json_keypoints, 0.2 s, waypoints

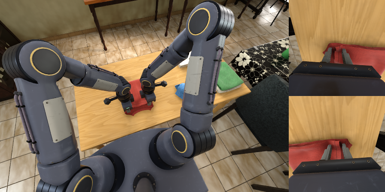R 357 -159 23, -5 0 -100, -100 0 5, 34. L 354 -29 23, -5 0 -100, 100 0 -5, 34. Base. Camera 34 -22 726, 45 -16 -88, -33 -94 0
{"right": {"points": [362.9, -159.4, 142.6, 384.4, -159.3, 21.5, 330.1, -159.5, 24.0]}, "left": {"points": [359.6, -28.8, 142.9, 380.4, -28.7, 21.8, 326.8, -28.7, 24.4]}, "base": [0.0, 0.0, 0.000]}

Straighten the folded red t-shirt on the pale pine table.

{"right": {"points": [365.9, -159.3, 141.9, 382.3, -159.3, 21.0, 337.9, -159.4, 23.2]}, "left": {"points": [362.7, -28.7, 142.4, 378.2, -28.6, 21.4, 334.6, -28.6, 23.7]}}
